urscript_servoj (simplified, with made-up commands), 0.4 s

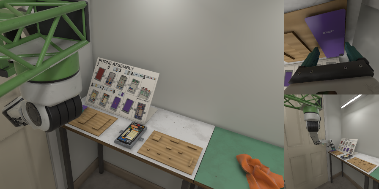R joints -67 58 73 57 -65 -66 28, 893 304 830, 36 -8 -93, 22 98 0, 84. Torso joints 463. Base. Camera -99 -337 1597, 84 21 -50, 27 -96 6
servoj([-1.1754, 1.0092, 1.2814, 1.0021, -1.1333, -1.1493, 0.4954])
rq_move(27)
set_torso([0.463])
set_base([0.000, 0.000, 0.0000])

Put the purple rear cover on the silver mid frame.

servoj([-1.1826, 1.0064, 1.2827, 1.0037, -1.1305, -1.1473, 0.4916])
rq_move(43)
set_base([0.000, 0.000, -0.0001])
